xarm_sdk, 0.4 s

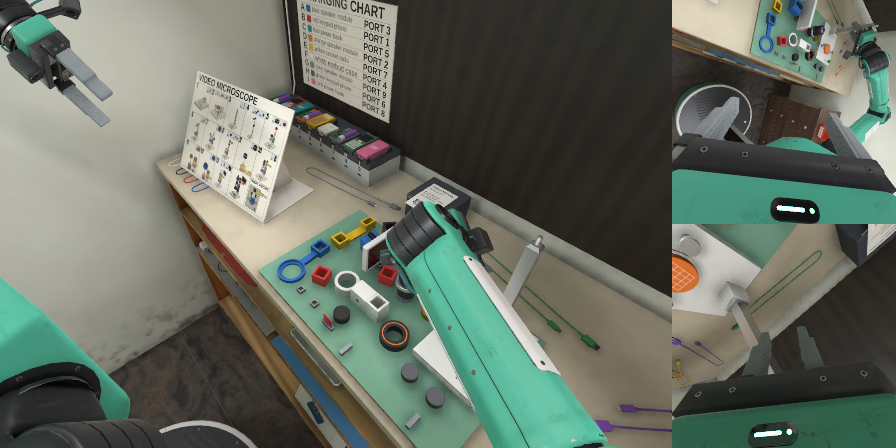R 598 -455 189, 68 -31 -67, 67 63 39, 34. L 406 145 406, 13 -64 -76, -17 -77 62, 110. Camera 132 -470 651, 62 40 -68, 52 -85 -3
right.set_servo_cartesian([597.8, -454.6, 189.4, 149.8, 39.6, 113.1])
right.set_gripper_position(261)
left.set_servo_cartesian([405.6, 145.0, 406.0, 140.7, -12.1, -3.0])
left.set_gripper_position(850)

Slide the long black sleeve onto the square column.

right.set_servo_cartesian([631.0, -398.4, 190.4, 137.0, 20.6, 80.5])
right.set_gripper_position(315)
left.set_servo_cartesian([405.3, 145.0, 406.1, 140.7, -12.1, -3.0])
